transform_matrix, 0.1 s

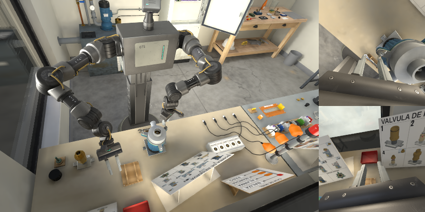R 685 -365 258, 78 7 -62, 9 -100 0, 32. L 444 15 169, 0 -1 -100, 50 -87 1, 34. Base. Camera 985 -350 1082, -57 31 -76, 36 93 11
right matrix: 0.615 0.092 0.783 0.685 0.055 -0.996 0.074 -0.365 0.787 -0.002 -0.617 0.258; gripper: 0.032
left matrix: 0.866 0.500 0.002 0.444 0.500 -0.866 -0.010 0.015 -0.003 0.010 -1.000 0.169; gripper: 0.034
base: 0.000 0.000 0.000

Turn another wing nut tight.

right matrix: 0.615 0.092 0.783 0.685 0.056 -0.996 0.073 -0.364 0.787 -0.002 -0.618 0.258
left matrix: 0.828 0.561 -0.007 0.447 0.561 -0.828 -0.002 0.034 -0.007 -0.002 -1.000 0.168
